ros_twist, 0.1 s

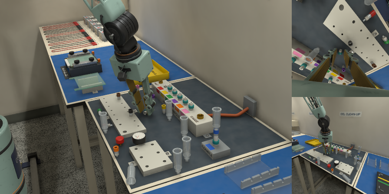R 648 -177 35, 22 16 -96, -57 82 0, 33. Base. Camera 307 -1204 600, 29 85 -44, 93 -35 -7

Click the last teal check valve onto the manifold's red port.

twist: {linear: {x: 0.007, y: 0.004, z: -0.015}, angular: {x: 0.00, y: 0.00, z: 0.00}}
gripper: {position: 0.033}
cmd_vel: {linear: {x: 0.000, y: 0.000}, angular: {z: 0.00}}
